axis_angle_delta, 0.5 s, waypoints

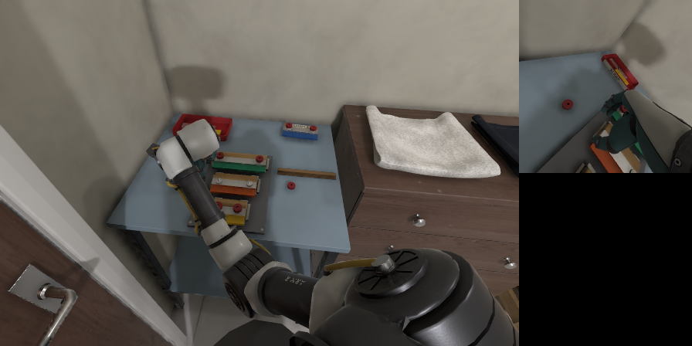R 575 -257 84, 0 0 -100, 91 -41 0, 46, tips 15 17 125, 24 78 125, 7 78 126, -10 40 66, -21 39 60. Base. Head -39 44. Camera 70 -55 611, 53 -45 -72, -63 -77 2

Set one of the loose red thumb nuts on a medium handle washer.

position: 5.5 6.2 -2.7; rotation: 0.01 -0.01 1.00 12.9; gripper: 3.5; thumb: 0.0 0.7 -0.1; index: 0.0 -0.5 0.0; middle: 0.0 -0.6 -0.1; ring: 0.0 -0.1 -0.1; little: 0.0 0.1 -0.1
base: 0.0 0.0 0.0
head: 0.1 0.0
